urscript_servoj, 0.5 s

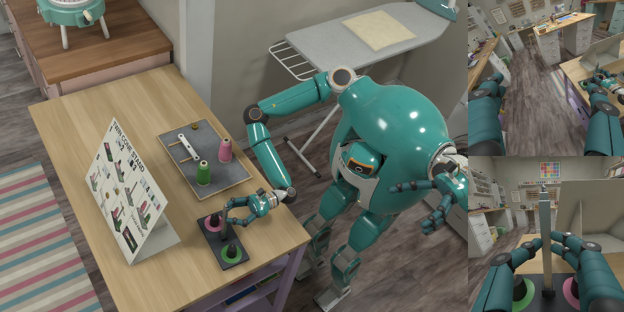R joints 75 37 -95 101 -24 -95 -155, 592 -109 944, 99 -14 2, -14 -99 1, 11, tips 0 -14 144, 12 14 146, -12 14 146. L joints 32 87 45 137 -89 87 -64, 355 298 1312, 90 -24 -38, -35 -89 -28, 126, tips 0 75 145, 12 -74 147, -12 -74 147. Torso joints 478. Base. Camera 1138 537 2207, -43 -51 -75, -81 58 7
servoj([1.3035, 0.6395, -1.6630, 1.7637, -0.4102, -1.6566, -2.7099]) # right
rq_move(233) # right
set_thumb([0.000, -0.014, 0.144]) # right
set_index([0.012, 0.014, 0.146]) # right
set_middle([-0.012, 0.014, 0.146]) # right
servoj([0.5655, 1.5106, 0.7818, 2.3982, -1.5530, 1.5160, -1.1168]) # left
rq_move(0) # left
set_thumb([0.000, 0.075, 0.145]) # left
set_index([0.012, -0.074, 0.147]) # left
set_middle([-0.012, -0.074, 0.147]) # left
set_torso([0.478])
set_base([0.000, 0.000, 0.0000])

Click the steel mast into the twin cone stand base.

servoj([1.2998, 0.6319, -1.6614, 1.7560, -0.4110, -1.6661, -2.7086]) # right
rq_move(230) # right
set_thumb([0.000, -0.015, 0.145]) # right
set_index([0.012, 0.016, 0.146]) # right
set_middle([-0.012, 0.016, 0.146]) # right
set_base([0.000, 0.000, -0.0002])
